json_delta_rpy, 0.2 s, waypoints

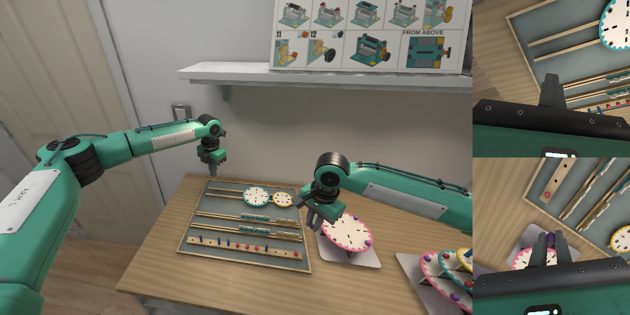R 523 -164 136, -1 -1 -100, 70 71 -2, 14. L 704 196 148, -1 -1 -100, -46 -89 1, 0. Base. Camera 145 14 613, 82 13 -55, 15 -99 0

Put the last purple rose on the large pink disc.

{"right": {"position": {"x": 6.1, "y": -59.2, "z": -15.9}, "rotation": {"roll": -0.2, "pitch": 0.0, "yaw": 0.0}, "grip": 0.08}, "left": {"position": {"x": 0.0, "y": -0.2, "z": 0.1}}, "base": {"forward": 0.1, "left": 0.1, "turn_left": 0.0}}
